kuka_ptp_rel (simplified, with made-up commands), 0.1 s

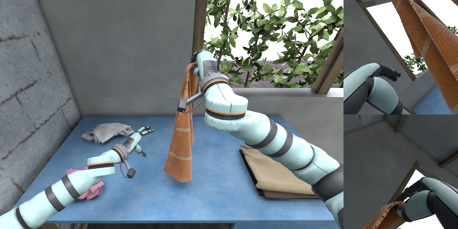R joints 63 36 -39 115 5 -78 92, 576 -64 1345, 93 18 -33, 34 -3 94, 0, tips 14 37 103, 17 46 105, 1 45 105. L joints 35 40 -40 97 10 -21 63, 585 96 1031, 55 -47 -69, -67 24 -70, 81, tips 13 11 103, 18 -90 104, 3 -91 105. Torso joints 339. Base. Head 0 32. Camera 105 0 1489, 83 0 -56, 0 -100 0

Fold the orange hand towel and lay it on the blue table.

; hold
